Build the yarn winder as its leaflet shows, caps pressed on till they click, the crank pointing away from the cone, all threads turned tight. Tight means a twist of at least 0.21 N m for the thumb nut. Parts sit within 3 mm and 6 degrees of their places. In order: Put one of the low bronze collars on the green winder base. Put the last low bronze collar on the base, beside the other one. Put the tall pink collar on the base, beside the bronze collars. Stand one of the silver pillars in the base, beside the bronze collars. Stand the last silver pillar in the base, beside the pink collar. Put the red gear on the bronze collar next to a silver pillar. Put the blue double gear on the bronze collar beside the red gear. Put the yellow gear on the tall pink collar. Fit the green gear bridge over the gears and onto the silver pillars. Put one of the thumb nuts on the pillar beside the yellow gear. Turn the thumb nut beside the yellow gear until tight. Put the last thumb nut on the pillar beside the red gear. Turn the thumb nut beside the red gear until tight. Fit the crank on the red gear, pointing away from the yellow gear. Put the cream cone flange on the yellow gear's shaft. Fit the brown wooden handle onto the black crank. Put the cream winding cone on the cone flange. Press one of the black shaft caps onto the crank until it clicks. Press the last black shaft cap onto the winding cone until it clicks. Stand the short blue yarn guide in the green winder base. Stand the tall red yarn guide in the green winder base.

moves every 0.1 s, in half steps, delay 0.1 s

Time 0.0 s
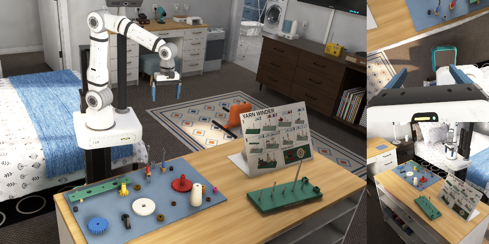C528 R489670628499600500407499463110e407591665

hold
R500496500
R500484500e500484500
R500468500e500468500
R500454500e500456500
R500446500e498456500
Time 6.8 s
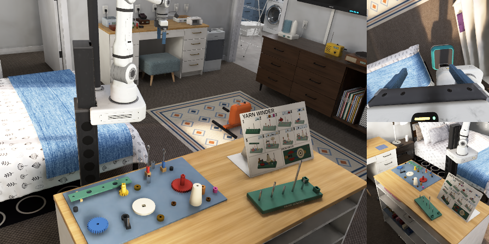C528 R477640776500600499531499405110e432561696

B554498494
B554498494
B553498494
B550497494
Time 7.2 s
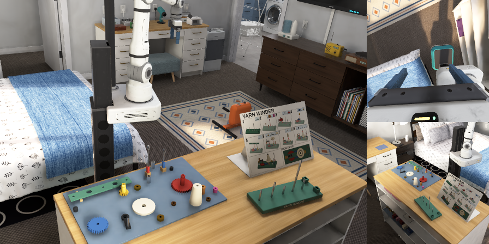C528 R497640783500600499531499405110e453561703

B546497495
B540497497
B533497499
B525497501
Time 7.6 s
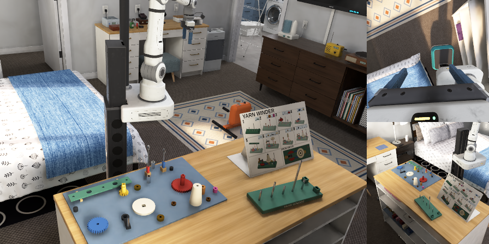C528 R516640788500600499530499404110e471561708

B518497503
hold
B504496501
B502496495
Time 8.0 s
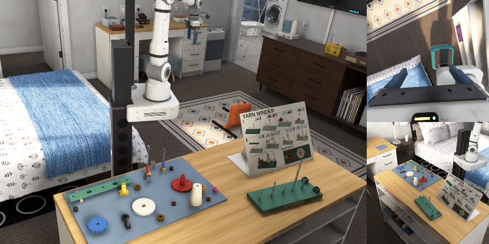C528 R522640789500600499529499404110e478561711

B503496485
B504496472
B505496460
R502500498 B507496448
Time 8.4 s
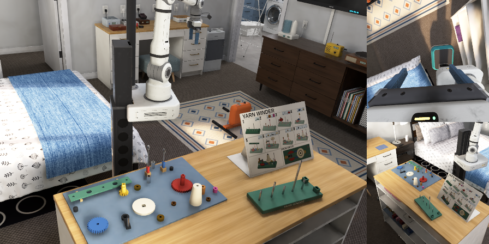C528 R525640788500600499526499404110e480561711

B508496438
B509496430
B510496420
B512495411
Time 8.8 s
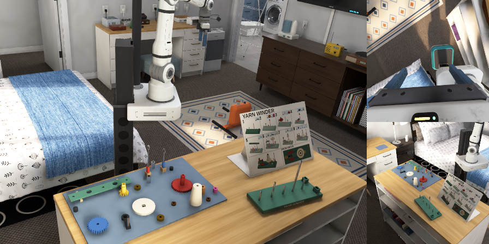C528 R539640780500600499514499401110e484561709

R504500497 B513495404
B512496399
B513495391
R498500502500502500500 B516493389
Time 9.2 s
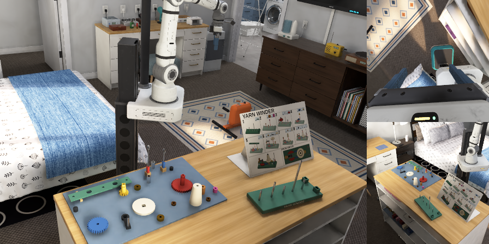C528 R559640764500600499494499400110e489561706

B514494385
B510498385
B515492392
B519488407
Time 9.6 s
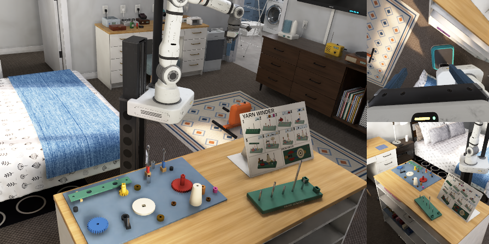C528 R578640737500600499464499407110e496561701

B515496420
B514496414
R497500517 B514490422
B511491424
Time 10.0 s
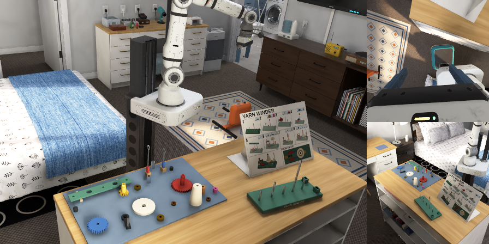C528 R590640708499600499443499418110e501561692

B508494421
B509489426
B509487438
B505490443
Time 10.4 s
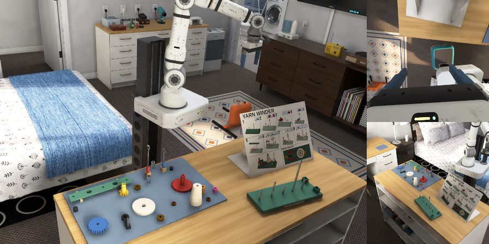C528 R594640682499600500428499431110e504561685

B503489444
B504486456
R496500488500498500500 B502486463
B501487469
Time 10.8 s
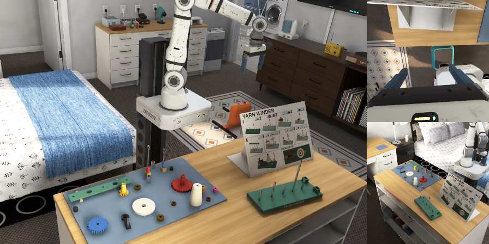C528 R594640666499600500420500440110e505561681

B500486477
hold
R499500496
hold
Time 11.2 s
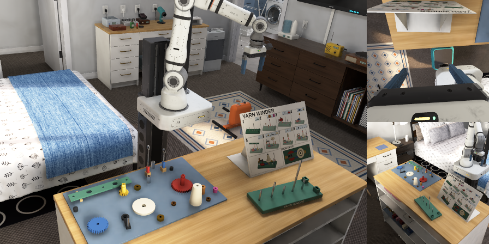C528 R594640663499600500418499442110e506561680

hold
hold
hold
hold
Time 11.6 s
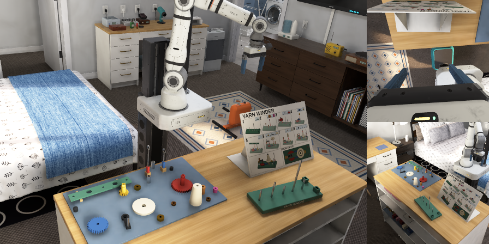C528 R594640663499600500418499443110e506561680

hold
hold
hold
B500500500
B504500500
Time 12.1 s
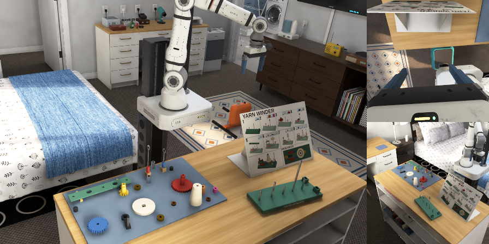C528 R594640663499600500418499443110e506561680

B513500500
B522500500
B524501504
B518501505
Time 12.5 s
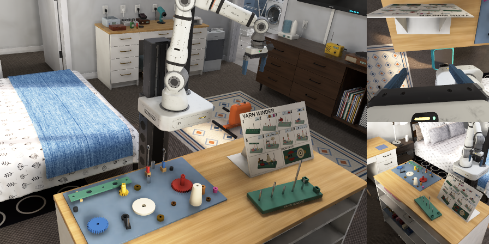C528 R596640658499600500417499444110e508561676

hold
hold
hold
hold
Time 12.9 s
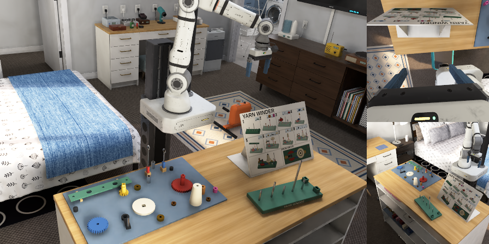C528 R598640655499600500418499443110e510561672

hold
hold
hold
hold
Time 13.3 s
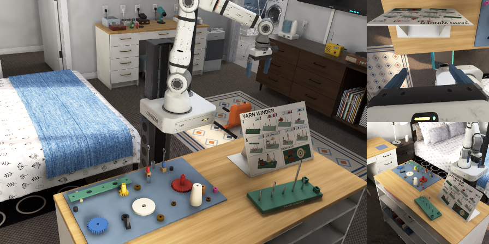C528 R599640655499600500418499443110e511561672

hold
R494504487500500500494 B500500500
R487510470500500500480
R475518445500496500500
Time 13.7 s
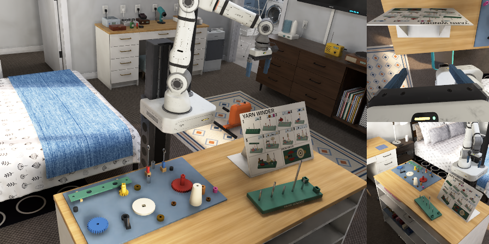C528 R598640654499600500418499443109e510561672

R467526424500494500473
R459532409500488500500
R456536402500484500474
R455538400498482500500
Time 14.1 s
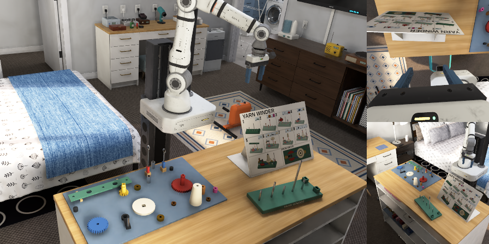C528 R592645640499600501420500440074e509561672

R455538398498482500475
R455540400498480500500
R455542400498480500490
R455544400498480500500
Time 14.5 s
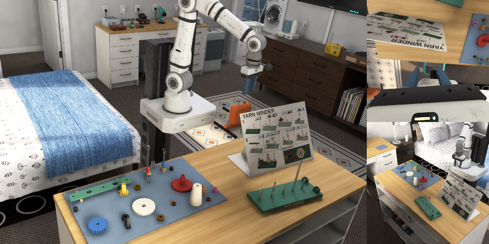C528 R583653620500600501429500430040e512561669

R455544400498480500500
R458546401498480500500
R458546401498480500500
R458548401498480500500
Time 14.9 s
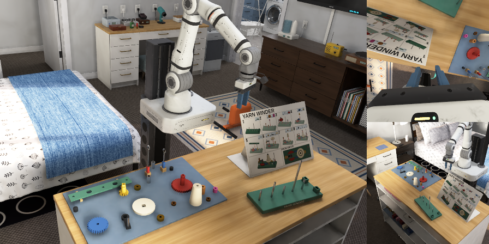C528 R574662601500600501439501421038e517563661

R456550402498480500500
R458554403498480500500
R458554405498480502500
R459556407498480502500
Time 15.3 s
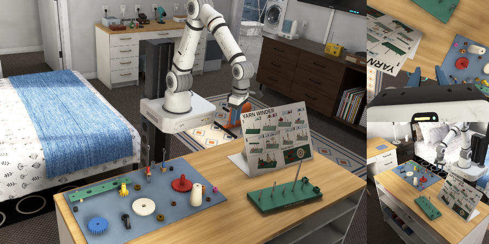C528 R566672582500600501450501413038e522566648

R459560407498480500500
R459562409500480500500
R461564409498480500500
R463564411498480500500
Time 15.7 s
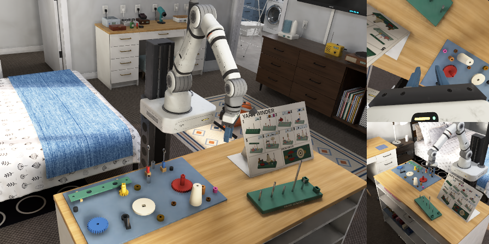C528 R557684563500600501463501407038e525572631

R462566413498480500500
R462566413498480500500
R462568413498480500500
R464570415498480500500
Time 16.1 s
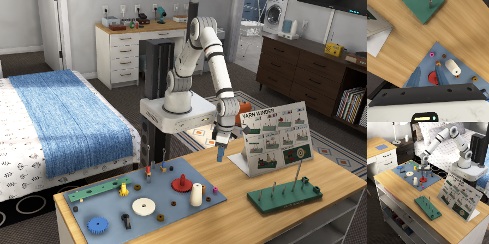C528 R549697546500600501476501403038e526582615

R467576422498484500500
R474584441500488500500
R483584460500492500500
R493568479
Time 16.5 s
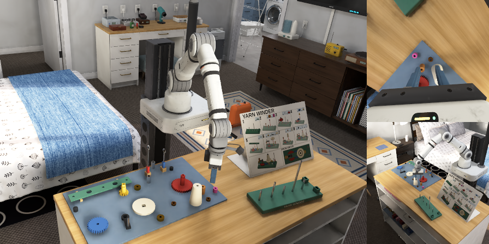C528 R543712531500600501487501401038e525595600

R497546492
R500522500
R500508500
hold
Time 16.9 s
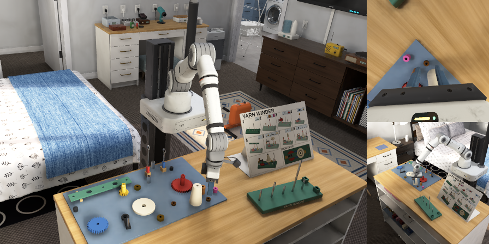C528 R542722528500600501489501401038e525602595

hold
hold
R499510504
R497522509
R497538509
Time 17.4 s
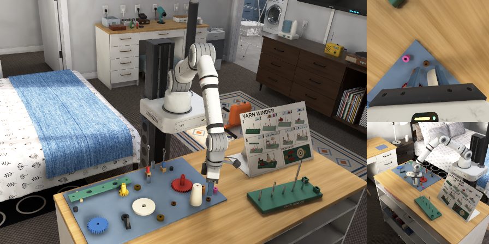C528 R542723528500600501489501401038e525603594

R499546504
R501546504
R500534500
R500522500
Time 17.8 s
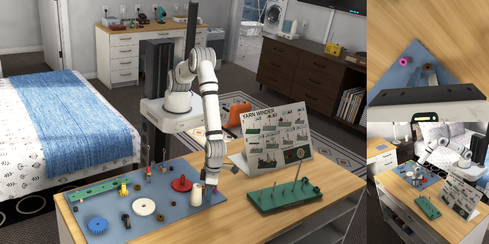C528 R541731529500600501489501401038e526607592

R500514500
R500508500
hold
hold
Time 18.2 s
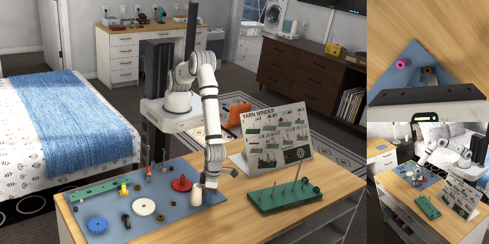C528 R541735529500600501489501401038e527609590

hold
R500500500500500500462
hold
hold
hold
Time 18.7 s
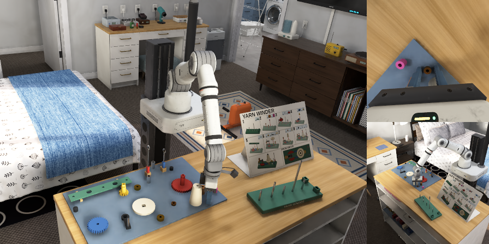C528 R541735529500600501489501401028e527609590

hold
hold
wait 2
R500488500
R500476502
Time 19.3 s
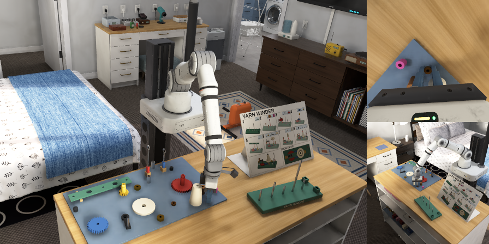C528 R541735529500600501489501401019e527609590

R502462502
R508452501
R525440502
R547432505
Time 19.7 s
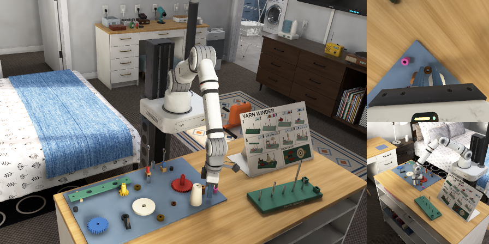C528 R543727529500600501489501401019e526605593

R574442508
R595456509
R607470511
R611474510
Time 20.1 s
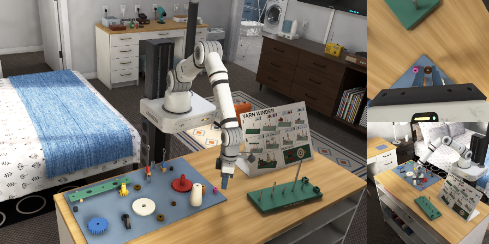C528 R558716531500600501489501401019e532600598

R611476510500498500500
R609478511
R609476511
R609476511500500498500
